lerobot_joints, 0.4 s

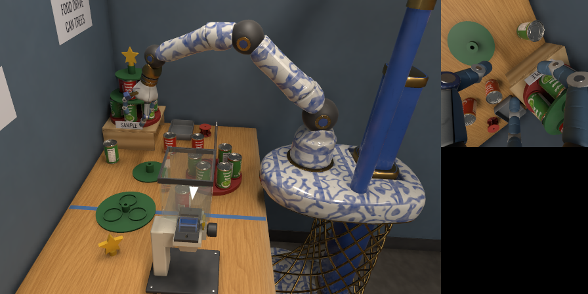R joints 2 43 -18 74 14 46 42, 683 -149 219, 31 -11 -94, 41 -88 24, 74, tips 0 -45 147, 39 23 146, -39 22 146. Torso joints 574. Base. Camera 374 979 797, 0 -85 -53, -100 -3 5
{"j1.pos": 1.9, "j2.pos": 42.6, "j3.pos": -17.9, "j4.pos": 74.1, "j5.pos": 14.0, "j6.pos": 45.9, "j7.pos": 42.2, "grip.pos": 52, "thumb_x.pos": 0.0, "thumb_y.pos": -44.9, "thumb_z.pos": 146.5, "index_x.pos": 39.0, "index_y.pos": 22.6, "index_z.pos": 146.2, "middle_x.pos": -38.7, "middle_y.pos": 22.4, "middle_z.pos": 146.2, "t1.pos": 574.2, "forward.pos": 0.0, "left.pos": 0.0, "turn_left.pos": 0.0}

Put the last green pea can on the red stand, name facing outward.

{"j1.pos": 2.0, "j2.pos": 42.4, "j3.pos": -17.8, "j4.pos": 74.3, "j5.pos": 14.0, "j6.pos": 45.8, "j7.pos": 42.0, "grip.pos": 52, "thumb_x.pos": 0.0, "thumb_y.pos": -44.9, "thumb_z.pos": 146.5, "index_x.pos": 39.3, "index_y.pos": 22.8, "index_z.pos": 146.2, "middle_x.pos": -38.7, "middle_y.pos": 22.3, "middle_z.pos": 146.2, "t1.pos": 574.2, "forward.pos": 45.6, "left.pos": 72.0, "turn_left.pos": 0.2}
